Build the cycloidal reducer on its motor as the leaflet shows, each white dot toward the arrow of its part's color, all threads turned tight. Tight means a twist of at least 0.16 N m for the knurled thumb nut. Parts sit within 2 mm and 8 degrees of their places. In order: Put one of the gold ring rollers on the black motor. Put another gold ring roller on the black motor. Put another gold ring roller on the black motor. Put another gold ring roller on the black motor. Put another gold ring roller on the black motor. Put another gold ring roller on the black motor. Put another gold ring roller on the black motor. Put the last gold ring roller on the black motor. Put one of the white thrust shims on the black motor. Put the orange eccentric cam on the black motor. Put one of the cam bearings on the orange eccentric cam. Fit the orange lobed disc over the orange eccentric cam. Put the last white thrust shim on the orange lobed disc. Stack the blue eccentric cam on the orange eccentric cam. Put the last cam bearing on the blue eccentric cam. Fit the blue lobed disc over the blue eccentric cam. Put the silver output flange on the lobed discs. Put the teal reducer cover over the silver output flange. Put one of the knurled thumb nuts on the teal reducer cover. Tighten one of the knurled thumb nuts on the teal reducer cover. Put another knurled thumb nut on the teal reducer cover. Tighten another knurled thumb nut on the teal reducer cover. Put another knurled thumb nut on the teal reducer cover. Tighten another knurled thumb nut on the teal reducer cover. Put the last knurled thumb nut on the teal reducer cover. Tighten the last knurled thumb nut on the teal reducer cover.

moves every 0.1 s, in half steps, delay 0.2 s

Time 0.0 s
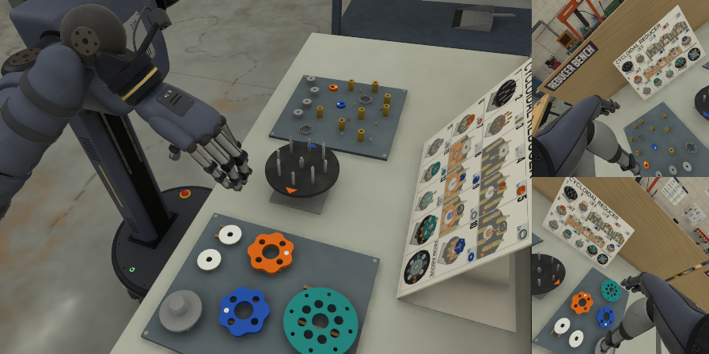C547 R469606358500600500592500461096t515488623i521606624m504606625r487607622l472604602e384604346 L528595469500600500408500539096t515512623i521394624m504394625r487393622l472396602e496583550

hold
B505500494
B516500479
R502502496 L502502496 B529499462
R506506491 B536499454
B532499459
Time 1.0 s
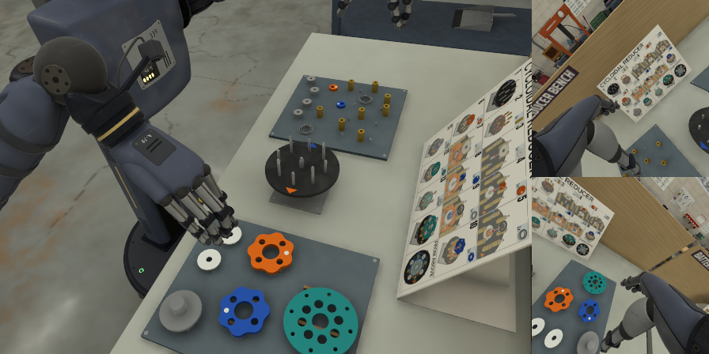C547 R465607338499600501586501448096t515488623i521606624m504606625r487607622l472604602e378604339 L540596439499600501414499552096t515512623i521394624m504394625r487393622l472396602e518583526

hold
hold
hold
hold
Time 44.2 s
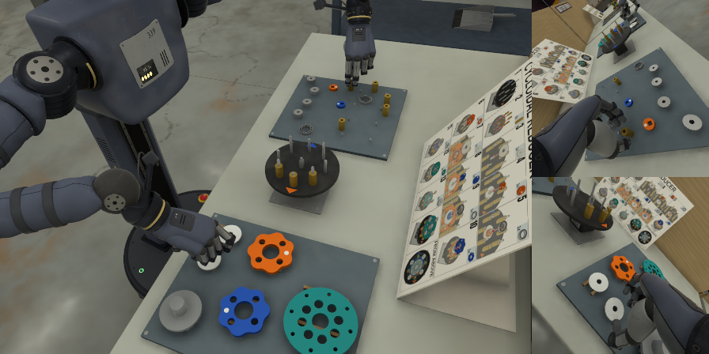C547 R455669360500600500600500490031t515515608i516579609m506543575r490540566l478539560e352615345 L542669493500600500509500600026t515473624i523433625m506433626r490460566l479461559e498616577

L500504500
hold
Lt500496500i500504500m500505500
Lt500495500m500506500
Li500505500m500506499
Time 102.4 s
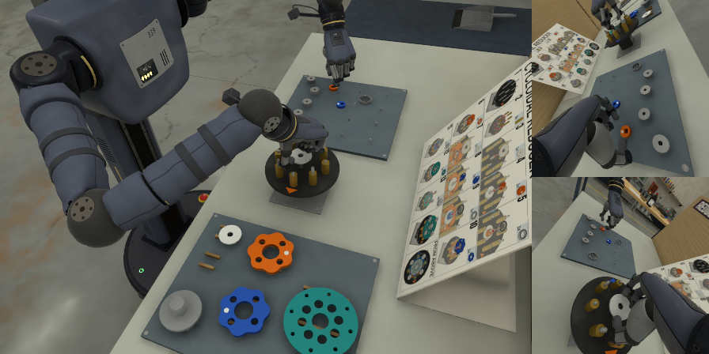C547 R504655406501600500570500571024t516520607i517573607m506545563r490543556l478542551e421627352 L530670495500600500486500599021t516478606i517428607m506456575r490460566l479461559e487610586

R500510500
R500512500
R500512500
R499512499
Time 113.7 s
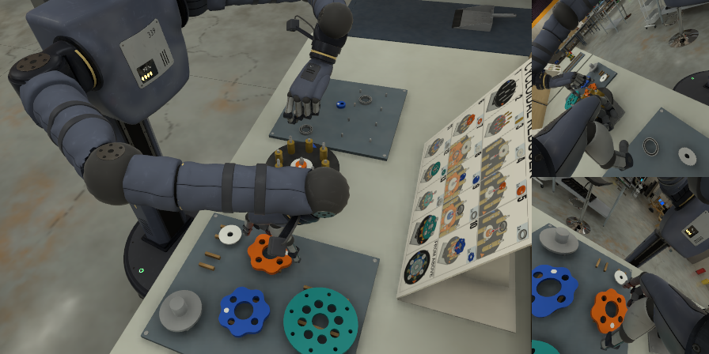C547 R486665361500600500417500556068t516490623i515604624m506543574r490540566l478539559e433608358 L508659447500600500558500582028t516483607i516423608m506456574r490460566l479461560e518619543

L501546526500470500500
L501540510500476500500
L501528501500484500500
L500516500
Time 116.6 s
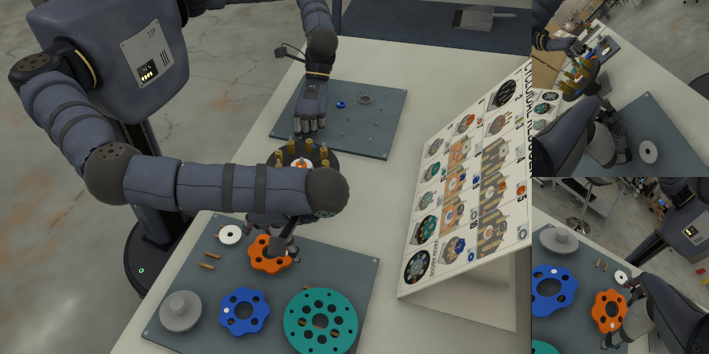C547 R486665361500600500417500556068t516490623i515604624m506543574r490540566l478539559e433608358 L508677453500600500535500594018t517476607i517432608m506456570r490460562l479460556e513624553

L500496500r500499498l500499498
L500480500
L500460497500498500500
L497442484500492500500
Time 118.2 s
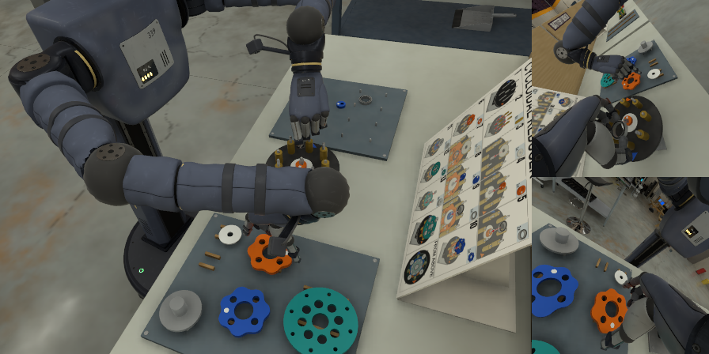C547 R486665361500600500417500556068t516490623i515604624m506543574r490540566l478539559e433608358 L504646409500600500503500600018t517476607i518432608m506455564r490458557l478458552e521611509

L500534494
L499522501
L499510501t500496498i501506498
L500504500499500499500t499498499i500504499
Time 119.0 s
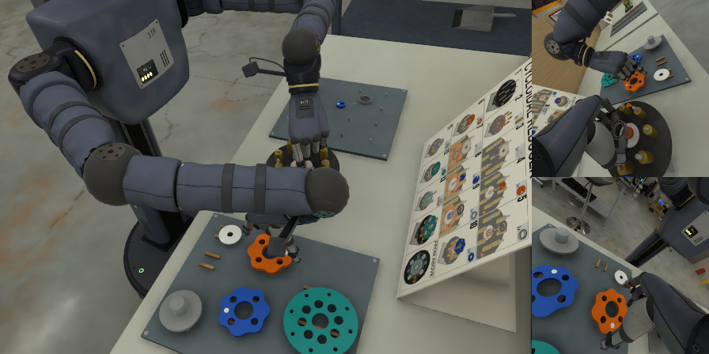C547 R486665361500600500417500556068t516490623i515604624m506543574r490540566l478539559e433609358 L504653405501600500499500600018t517476607i517432608m506455564r490457557l478459552e521615507

Le501492504
hold
Lt500497498
Li501505498l501500499
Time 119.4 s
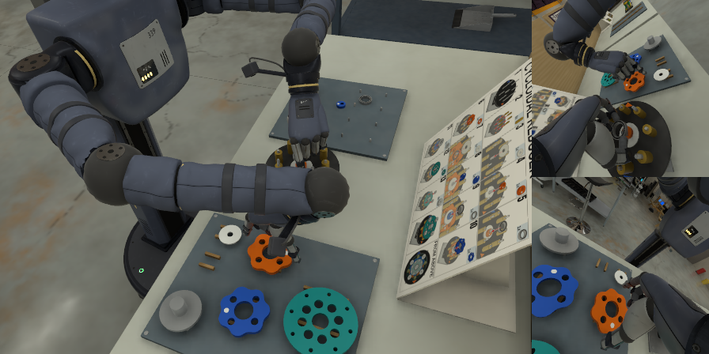C547 R486665361500600500417500556068t516490623i515604624m506543574r490540566l478539559e433608358 L503654405501600500499500600018t518476607i517432608m506456565r490458558l478459553e521613507

hold
L500500500t499497499r500499499
L500506500m500500499
L499510499l500499500
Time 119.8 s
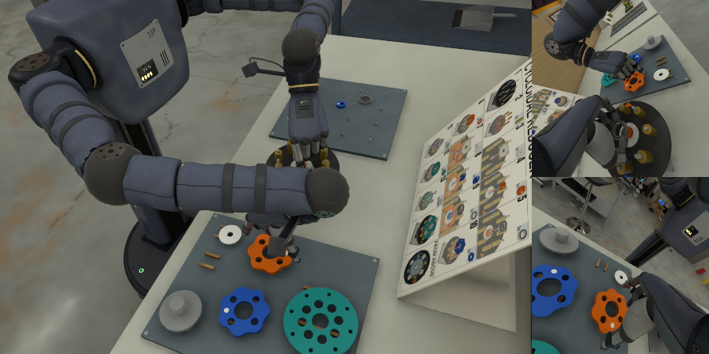C547 R486665361500600500417500556068t516490623i515604624m506543574r490540566l478539559e433608358 L503654405500600500499500600018t518476607i517432608m506456565r490458558l479459552e521614507

L497512500
L499512501
L501512501
L500510500
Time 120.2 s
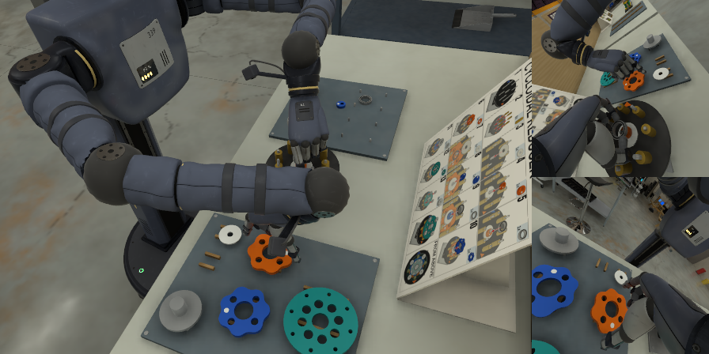C547 R486665361500600500417500556068t516490623i515604624m506543574r490540566l478539559e433608358 L503656405501600500499500600018t517476607i517432608m506456564r490457557l478458552e521615507

L500510500
L500510500
L500512500
L500510500
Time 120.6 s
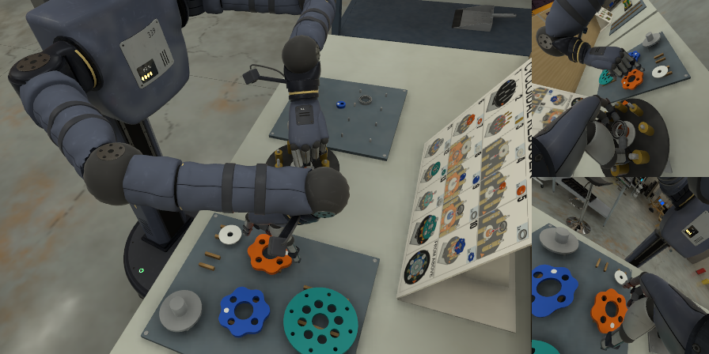C547 R486665361500600500417500556068t516490623i515604624m506543574r490540566l478539559e433608358 L503658405500600500499500600018t517476607i517432608m506456564r490457557l478458552e521616507

hold
L500502500
L501500501t500498499m500500501
L500500503r500501501l500501501
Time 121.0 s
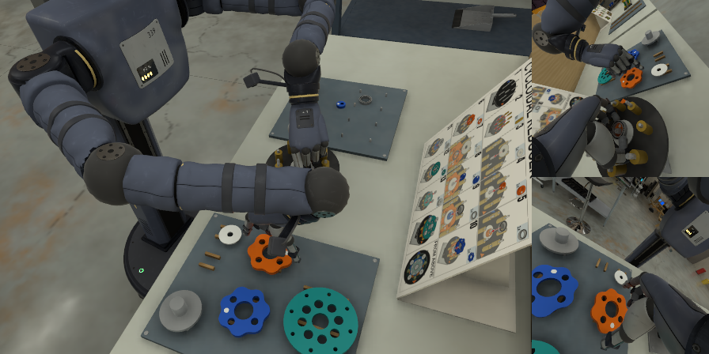C547 R486665361500600500417500556068t516490623i515604624m506543574r490540566l478539559e433608358 L503660405501600500499500600018t517476607i517432608m506456564r490457557l478458552e521617507

L499500501
L497500500m500500501
hold
L499502499
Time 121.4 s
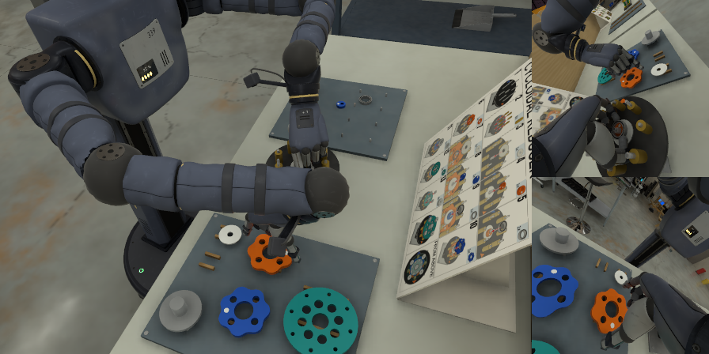C547 R486665361500600500417500556068t516490623i515604624m506543574r490540566l478539559e433608358 L503660405501600500499500600018t517476607i517432608m506456565r490458558l478459553e521617507

L500502497
L501504499
L500506500
L500508503
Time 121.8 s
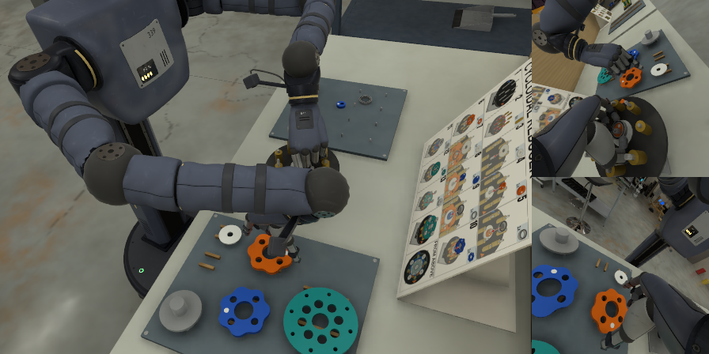C547 R486665361500600500417500556068t516490623i515604624m506543574r490540566l478539559e433608358 L503660405500600500499500600018t517476607i517432608m506456566r490458558l478459553e521617507

L500506503
hold
Lt500497499
Lt500496498i501506498m500500499r499499499l501499499
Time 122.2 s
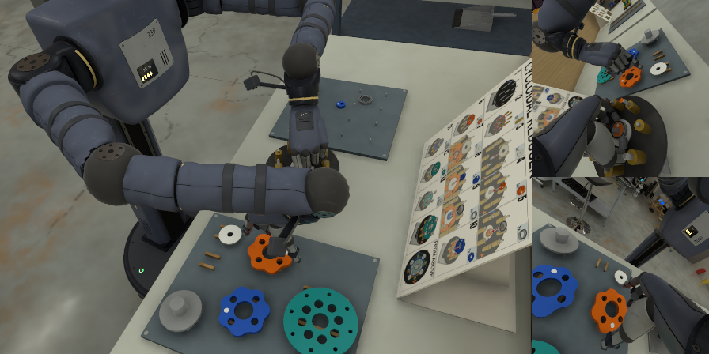C547 R486665361500600500417500556068t516490623i515604624m506543574r490540566l478539559e433608358 L503661405500600500499500600018t517476607i517432607m506456566r490458558l478459553e521618507

R500504500 Lt500497499i501504499l500499499
R500518503 Lt500499500i500501500r501500500l500501500
R500532503 Lt500501500i500499500m500500501r501501501l500501501
R500532503 Lt500503500i500498500m500500501
R500524500t499509501i500495501 L500498500t499505501i499496500
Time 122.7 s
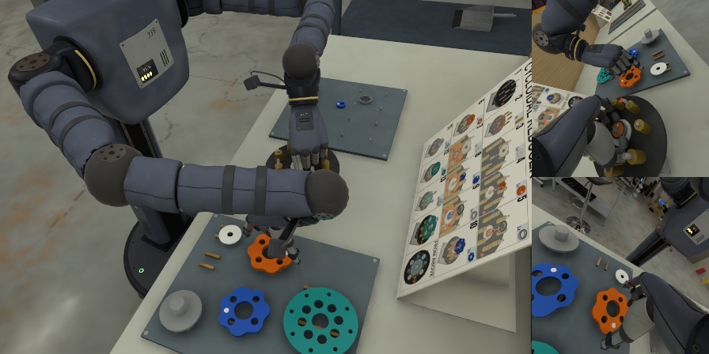C547 R486669361500600500417500556068t516490623i515604624m506543574r490540566l478539559e434610358 L503661405501600500499500600018t517476607i517431607m506456565r491458558l478460553e521618507

R500514500 L500478500t499504500
Ri500495501 L500454500
Rt500502500i500503499 L500436500t500500499i500498500m500501504r500500502l500500502
Rt500506501i500499500m500500499r500500499l501501499 L500430500t500499500i500499500m500500506r499501505
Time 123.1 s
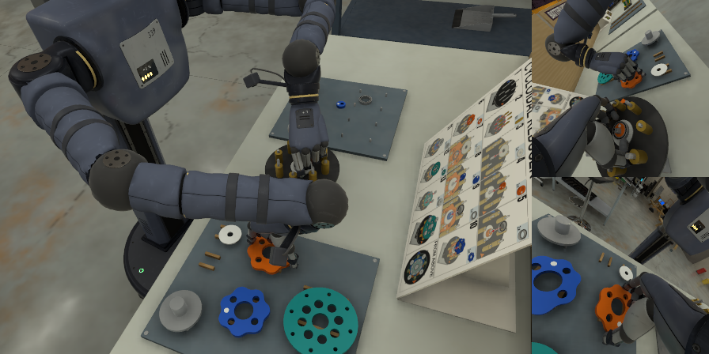C547 R486672361500600500417500556059t515496624i515597626m506543574r490540566l478539559e434612358 L503657405500600500499500600024t516481607i517428607m506456566r491458559l478460553e521616507

Rt501512502i500495501m500500497r500500497l501500497 L499436499m500500506
Rt500513502i500493502l501500497 L499450499m500500504r500501504l500500502e502470496
Rm500500497r500500497l501500497 L500472500r500500502e500480500
Rm500500497r500500497l501501497 Lm500500502r500500502e500492500
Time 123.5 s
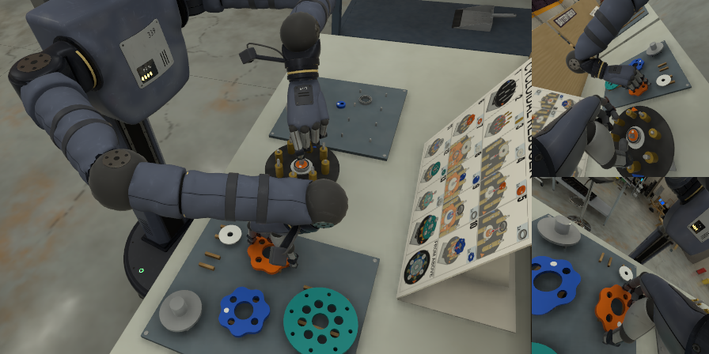C547 R486672361500600500417500556057t515498625i515596626m506543571r490540564l479539557e434612358 L503643405501600500499500600024t516480607i517427607m506456573r490460564l478460556e521609506

Rt500510501i500491502m500500497r500500497 Lm500500501l500500502
Rt501509501m500500497r500500497l500500498
Rm500500497r500500497l500500498
Ll501500501
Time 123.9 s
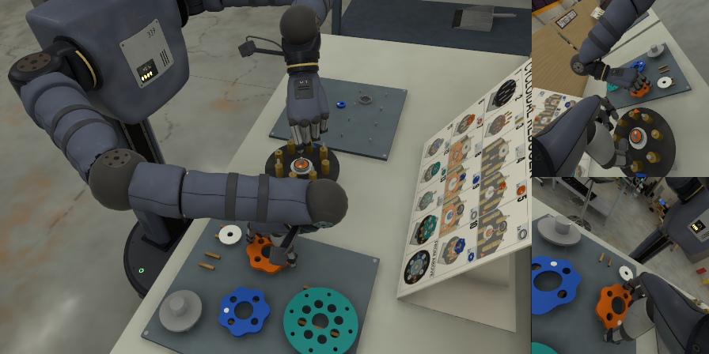C547 R486672361500600500417500556056t515499625i515598626m506543567r490540560l479540554e434612358 L503642405501600500499500600024t516480607i517427607m506457574r490460566l478460558e521608506

R500496500500502500500m500500497r500501498l500501498 L501502504t500499500l501501501
R500480500500510500500 L510504523500498500500t500496499i500503499m500500499r500500499
R501462501500518500500 L520506546500494500500t500499500i500501500m500500501r500500501
R501452504500528500500t500510501m500501499r499501499l500501499 L528506571500492500500t500498499i500502499m500500499r500500499
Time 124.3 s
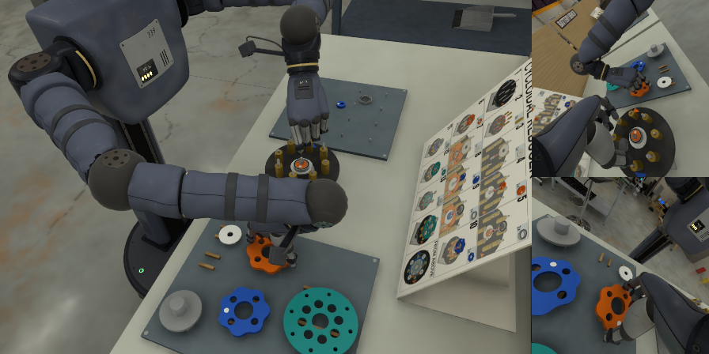C547 R486670361500600500419500559056t515499625i515597626m506543564r490541558l479540552e433611358 L504643407501600500499500600022t517479607i517427607m506457574r490460566l479461559e521608508

R504452510501534499500e482476486 L535510587500490500500t500501500i500500501m500500501r500500501
R506456519501538499500 L538514594501490501500t500498500i500502500m500500499r500500499
R508460525500538500500m500501499r500501499 L540518596501490501500t500500501i500500501m500500501r500500501
R511468533500538500500 L538526594500490500500
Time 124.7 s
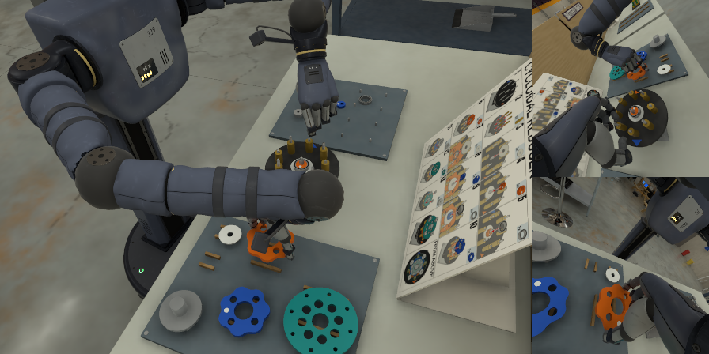C547 R487660363500600500435500576057t515499625i515597626m506544563r490542557l478541551e430607355 L511645424500600500492500600020t516478606i517429607m506457574r490460566l479461559e522610526

R515472538500538500500 L539530591500490500500t500501500
R515476541500538500500 L539536591501490501500
R515478541501538499500e479488489 L537536590501488501500
R513478539501540499500e482486489 L537538590500488500500e460500587
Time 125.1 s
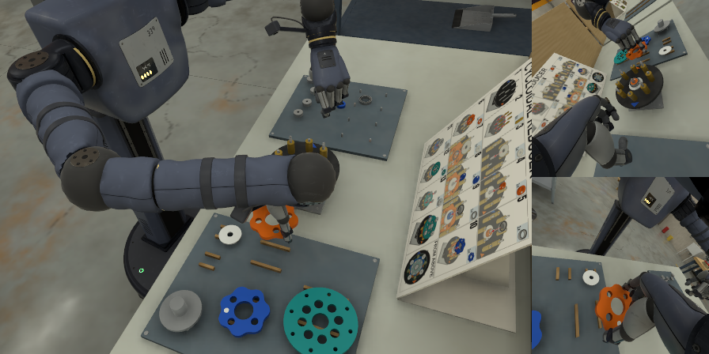C547 R491654372500600500462500593057t515499625i515597626m506545562r490542556l478541551e427606353 L521652446500600500483500599020t516478606i517429608m506457575r490460566l479461559e517614547

R513476539500540500500e479488489 L537538590500490500500
R515476541501538499500e486488491 L536536589500490500500
R515478541501538499500 L535538584501490501500
R515478541501538499500 L530538573503492500500
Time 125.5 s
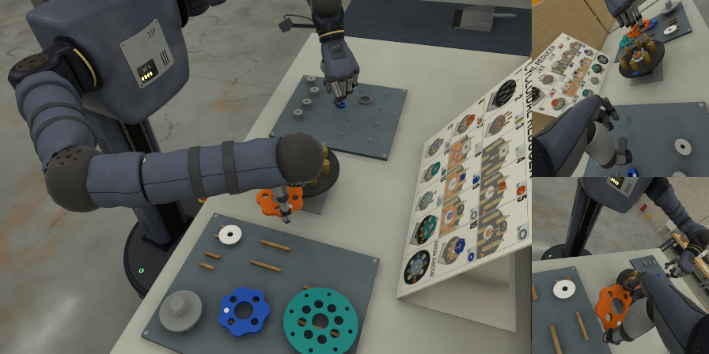C547 R493649380500600500487500599057t515499625i515597626m506545562r490542556l478541551e423603351 L528659463500600499476501597020t516478606i517429608m506457575r490460566l479461559e507614565

R516476539501538499500 L524536554501492499500
R515478538501538501500 L512534532500494500500
R513478539500538500500 L506530513500496500500
R515476541501538499500e486474496 L501520501
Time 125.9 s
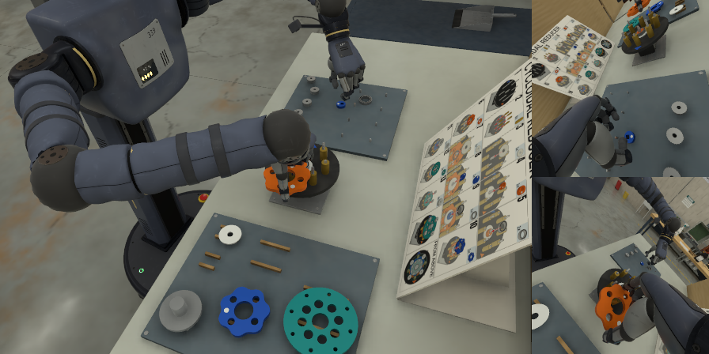C547 R497645388500600500515500599057t515499625i515597626m506545562r490542556l478541551e420600349 L533667475500600500470500596020t516478606i517429608m506457575r490460566l479461559e501614574

R515476541501538499500t499510501i501491502r500501500 L500512500
R515476541500538500500
R515480541500538500500
R515492541501538499500
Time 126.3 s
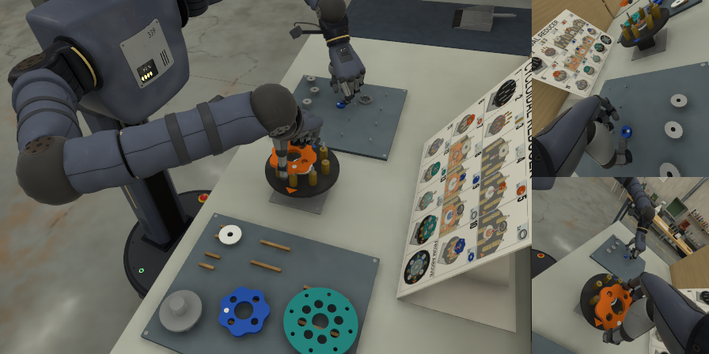C547 R500640397500600500543500590057t515499625i515597626m506545562r490543556l478541551e418595349 L533670476500600500470500595020t516478606i517429608m506457575r490460566l479461559e501615574

R513506536500540500500
R508526525500538500500e494478502
R504540510501534499500
R500542503501520499500
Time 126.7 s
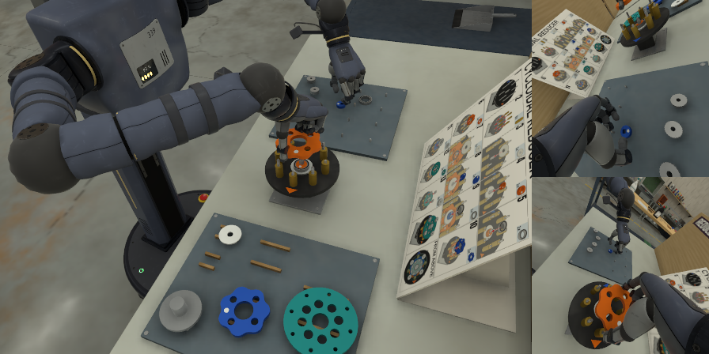C547 R503642405500600500569500573057t514499625i516597626m506545562r490543556l478541551e418590350 L533670476500600500470500595020t516478606i517429608m506457575r490460566l479461559e501615574

R500536500
R500524500
R500510500t501510501
hold
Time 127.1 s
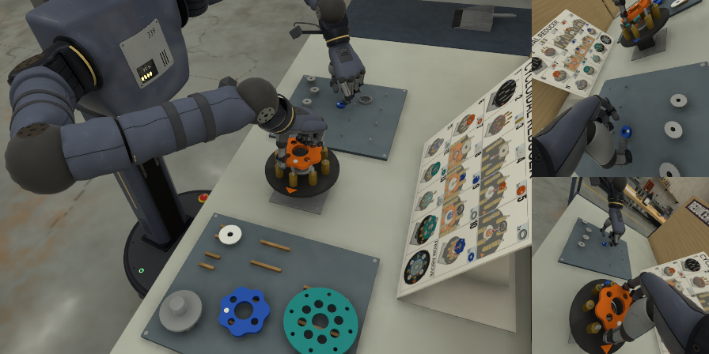C547 R503649405500600501573499568057t514499625i516597626m506545562r490543556l478541551e417591349 L533670475500600500470500595020t516478606i517429608m506457575r490460566l479461559e501615574

hold
hold
hold
hold
R500500500500502500500
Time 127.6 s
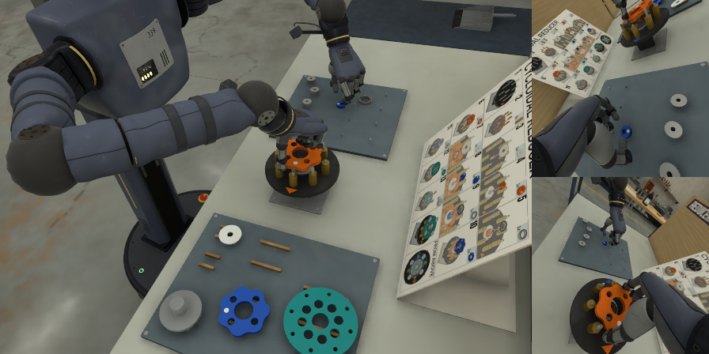C547 R503649405500600501573499569057t515499625i516597626m506545562r490543556l478541551e417592349 L533670475500600500470500595020t516478606i517429608m506457575r490460566l479461559e501615574

R501500499497504500500
R501502499497504500500
R500506500
R500510500500502500500t502510501i499492502
R499512499
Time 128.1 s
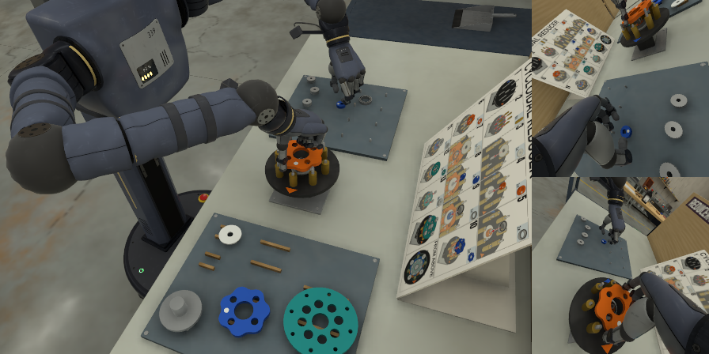C547 R503649404500600500574500567057t515499625i516597626m506545562r490543556l478541551e417591350 L533670476500600500470500595020t516478606i517429608m506457575r490460566l479461559e501615574

R500510500
R500510500
R500512500
R500512500
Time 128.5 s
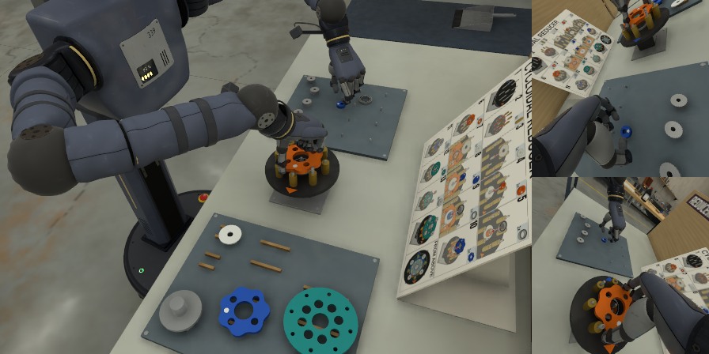C547 R503652404500600499575500566058t516498625i515596626m506545562r490543556l478541551e418592350 L533670476500600500470500595020t516478606i517429608m506457575r490460566l479461559e501615574

R499512499t499511501e501498501
R499514499
R500512500
R500508500
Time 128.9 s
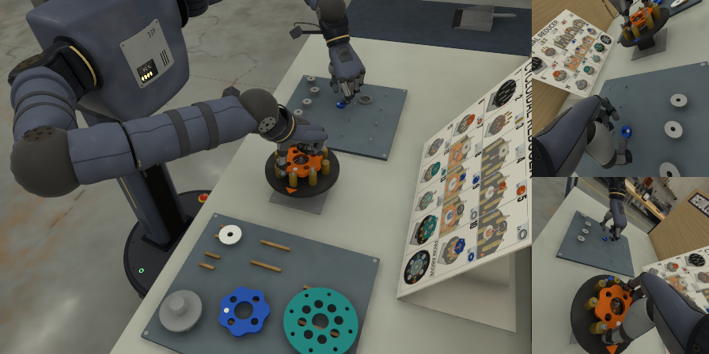C547 R503655404500600499575500566057t516498625i515596626m506545562r490543556l478541551e418592350 L533670476500600500470500595020t516478606i517429608m506457575r490460566l479461559e501615574

R501504499
R500504500
hold
R499504501
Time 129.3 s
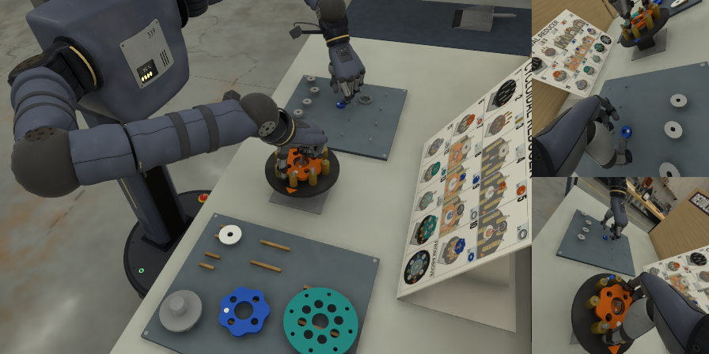C547 R503656405500600500575500566058t516498625i514596626m506545562r490543556l478541551e418593350 L533670476500600500470500595020t516478606i517429608m506457575r490460566l479461559e501615574

hold
R497506500
R496506498
R497506497
R500506497
R500508497t499511501i502493502
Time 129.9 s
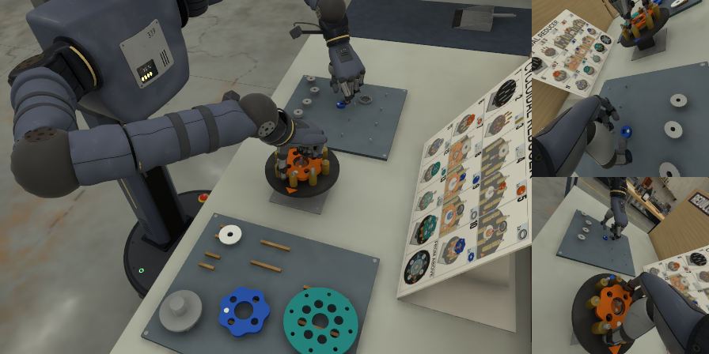C547 R503656405501600500575500566058t515498625i514596626m506545562r490543556l478541551e418593349 L533670476500600500470500595020t516478606i517429608m506457575r490460566l479461559e501615574

R500512500
R500516500
hold
hold
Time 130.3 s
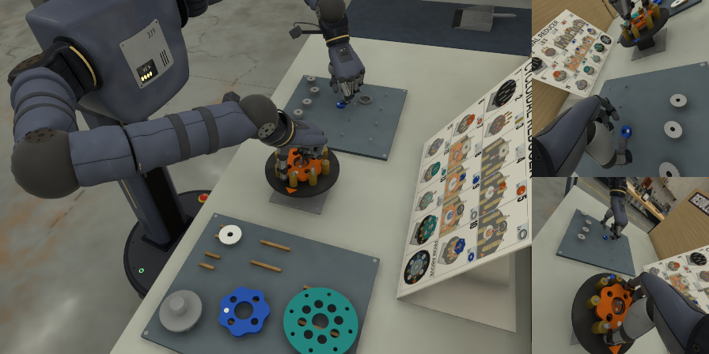C547 R503657404501600500575499566058t514498625i516597626m506545562r490543556l478541551e418594349 L533670476500600500470500595020t516478606i517429608m506457575r490460566l479461559e501615574

R500500500500500500500 L500500500
hold
hold
Rt502510501i499491501
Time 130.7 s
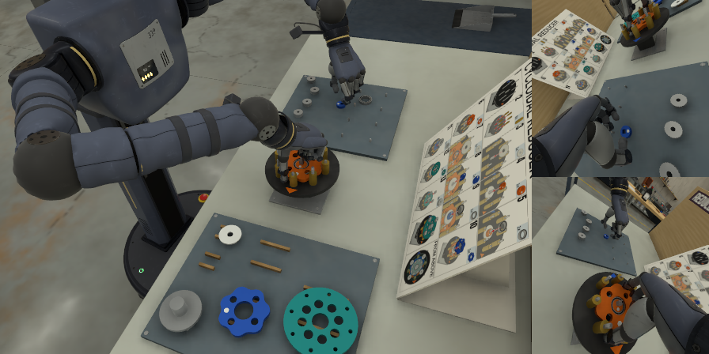C547 R503657404501600500575499566058t514498625i516597626m506545562r490543556l478541551e418594349 L533670476500600500470500595020t516478606i517429608m506457575r490460566l479461559e500615574

hold
Rt501506501i500496501
Rt499500500i501501500
Rt499498500i501502500
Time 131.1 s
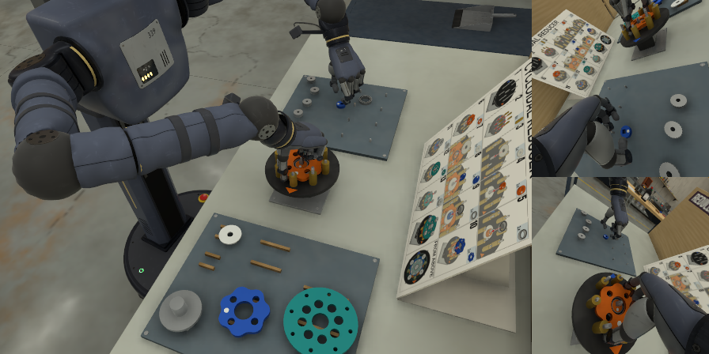C547 R503657404501600500575499566057t515499625i515597626m506545562r490543556l478541551e418594349 L533670476500600500470500595020t516478606i517429608m506457575r490460566l479461559e501615574

hold
hold
Rt499500500m500500501
R500500500i500498500
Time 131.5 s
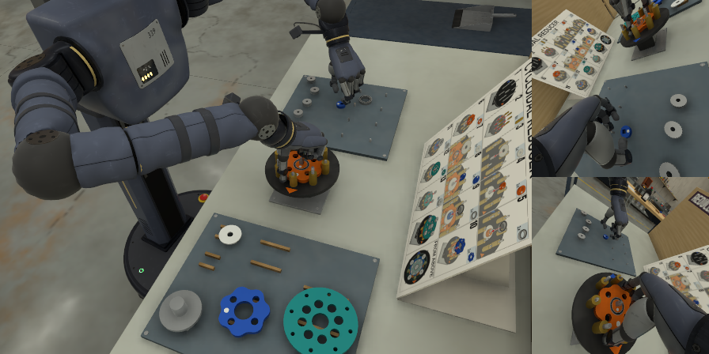C547 R503657404501600500575499566060t514496625i516599626m506545563r490543556l478541551e418594349 L533670476500600500470500595020t516478606i517429608m506457575r490460566l479461559e500615574

hold
Rt500497500i499500500m500499503r500499502l500499501
hold
Ri500503499l500499501
Rt501500500i500502499m500500502r500500502l500500502
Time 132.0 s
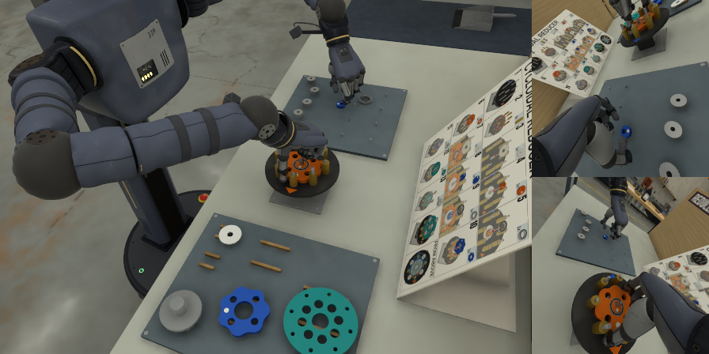C547 R504657405501600500575499566061t514494625i516596627m506544565r490542557l478541551e418594349 L533670476500600500470500595020t516478606i517429608m506457575r490460566l479461559e500615574

Rt501501500i499503499m500499508r500498508l501499508
Rt501506501i499499500m500499506r500498506l501499506
R500490500499500501500t501499500i500505499m500500506r500499504
R499470499r500500502l500500502
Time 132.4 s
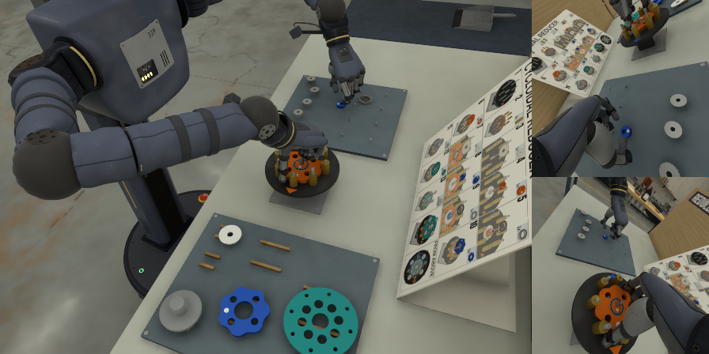C547 R504657404501600500575499566060t515494625i515596626m506543571r490541563l479539557e418594349 L533670476500600500470500595020t516478606i517429608m506457575r490460566l479461559e500615574

R497444500499498501500t500502500i500503499m500500501l500500501
R499418501500494500500t500508501i500496501m500500498r500500499l500500499
R492412494500486500500t500512502i500492502m500500497r500500497l501500497e489472502
R474424480500478500500i500494501m500500497e475482493
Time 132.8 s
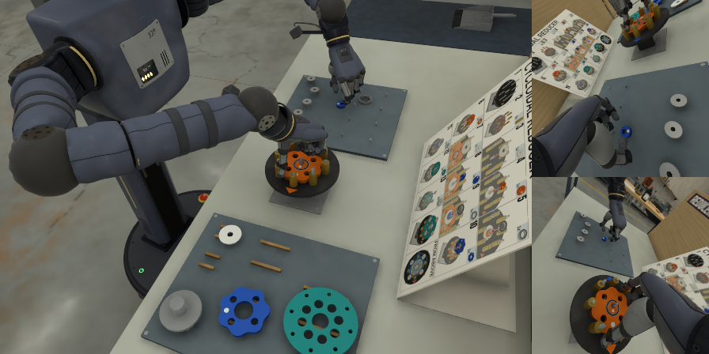C547 R503646404500600499574500568057t515497625i515596627m506543574r490540565l479539559e417590350 L533670476500600500470500595020t516478606i517429608m506457575r490460566l479461559e501615574

R454458463501472501500t500500498i500502498m500500502r500500502l500500502e463504482
R436508450501468501500t500500496i500499497
R428542441501468501500t500502493i500496494
R424552439501468501500t500508488i500490487
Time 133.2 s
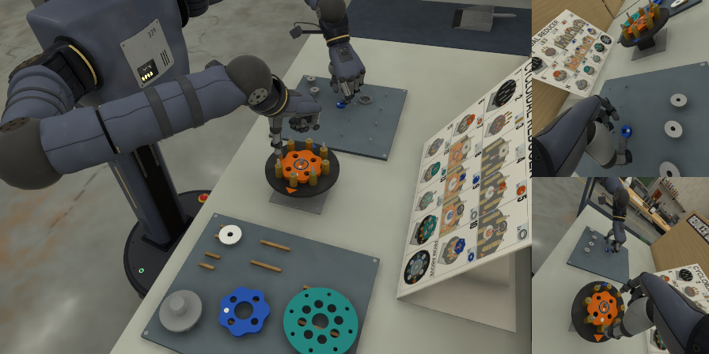C547 R496636399501600499562500579048t515504625i515592627m506543573r490540565l479539558e409590346 L533670476500600500470500595020t516478606i517429608m506457575r490460566l479461559e500615574

R424552439500468500500t501510489i500491491e440538478
R423552440499468501500t500505499i500496499m500500499r500500499l500500499e436530482
R424552442499470501500t499501497i500498494m499500500r499500500l501500500e443530487
R428554443500470503500t499501496i500501499m499500500r499500500e445530490
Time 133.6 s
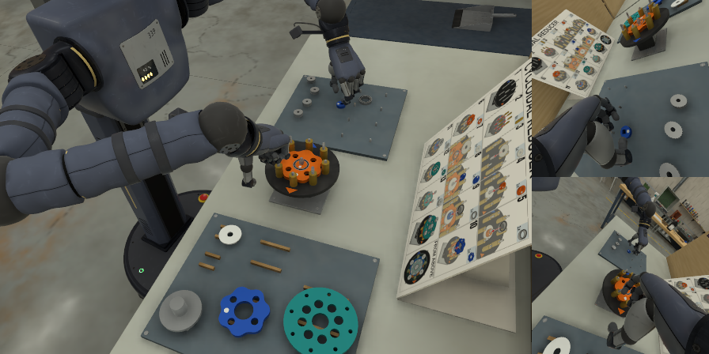C547 R478648384501600500539500592033t516514614i515581616m506543574r490540566l478539559e395599341 L533670476500600500470500595020t516478606i517429608m506457575r490460566l479461559e500615574

R441558451501470501500t500504495i500498499m500500499r500500499l500500499e459528493
R461564468501474501500t500500497i500500498m501500500r501500500l500500501e487526498
R480562483499480501500t500499502i500498498l501500500e501524499
R492550494499484501500t500497500i500501497m500500501r500500501l500500501e510518502
